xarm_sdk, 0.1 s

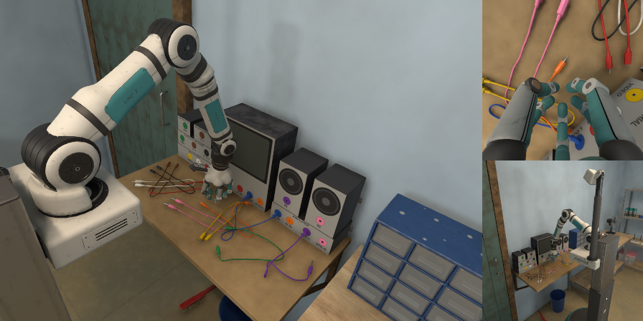R 558 63 62, -1 14 -99, 97 -24 -5, 28, tips 0 -22 147, 21 -7 146, 13 18 146, -13 18 147, -21 -7 147. Base. Camera -96 -623 853, 63 55 -55, 69 -72 7
arm.set_servo_cartesian([557.6, 62.8, 61.7, -177.3, -7.5, 75.8])
arm.set_gripper_position(152)
arm.move_thumb(0.0, -22.3, 146.8)
arm.move_index(21.3, -6.8, 146.5)
arm.move_middle(13.1, 18.1, 146.4)
arm.move_ring(-13.0, 17.7, 146.6)
arm.move_little(-21.3, -6.7, 146.8)
base.move(0.0, 0.0, 0.0)

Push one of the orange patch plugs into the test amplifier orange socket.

arm.set_servo_cartesian([554.6, 65.7, 60.7, -177.4, -7.5, 75.8])
arm.set_gripper_position(157)
arm.move_thumb(0.0, -22.8, 147.1)
arm.move_index(20.9, -7.0, 146.6)
arm.move_middle(13.2, 18.4, 146.5)
arm.move_ring(-13.1, 18.2, 146.1)
arm.move_little(-21.8, -7.1, 146.5)
base.move(0.2, 0.0, 0.0)
